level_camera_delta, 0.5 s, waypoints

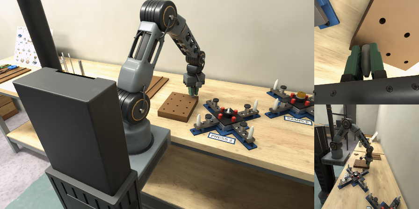R 161 538 940, -1 100 0, -97 -1 -25, 15. Base. Camera 1465, -3 54 84, 100 5 0

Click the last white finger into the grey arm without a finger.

R562468464500500500494 B500500500
